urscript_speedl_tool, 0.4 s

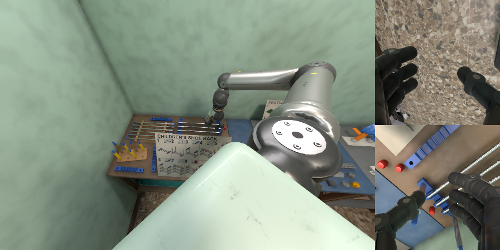R 166 632 496, -1 100 1, -77 -1 64, 29, tips 0 -24 145, 23 22 147, 0 22 146, -23 22 147. L -76 1091 -469, 2 91 -41, 25 39 88, 50, tips 0 34 145, 23 -33 147, 0 -33 147, -23 -33 147. Base. Head -41 52. Camera 1615, 0 78 62, 100 0 0

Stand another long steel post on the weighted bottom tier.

speedl(in_tool([0.015, 0.009, 0.002, 0.01, 0.00, 0.01]), a=5) # right
rq_move(196) # right
set_thumb([0.000, 0.000, 0.000]) # right
set_index([0.000, 0.000, 0.000]) # right
set_middle([0.000, 0.000, 0.000]) # right
set_ring([0.000, 0.000, 0.000]) # right
speedl(in_tool([0.000, 0.000, 0.000, 0.00, 0.00, 0.00]), a=5) # left
rq_move(154) # left
set_thumb([0.000, 0.000, 0.000]) # left
set_index([0.000, 0.000, 0.000]) # left
set_middle([0.000, 0.000, 0.000]) # left
set_ring([0.000, 0.000, 0.000]) # left
set_base([0.000, 0.000, 0.000])
set_head([0.00, 0.00])
